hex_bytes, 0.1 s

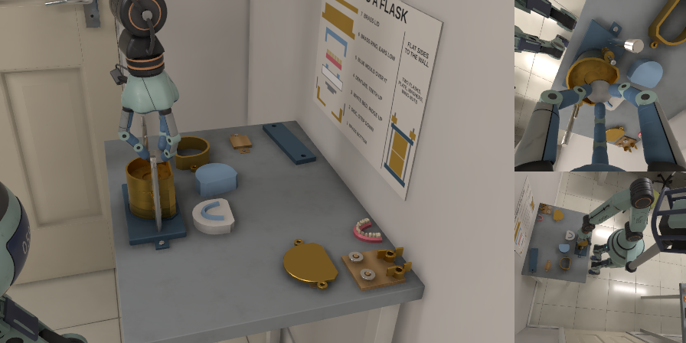R -165 471 828, 4 100 2, 95 -5 31, 28, tips 0 -22 146, 20 11 147, -19 10 146. Base. Camera 605, 1 53 85, 100 -3 0

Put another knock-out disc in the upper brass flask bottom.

7FA7D9838800800800E788007F180280D80880C7E680D814800800800
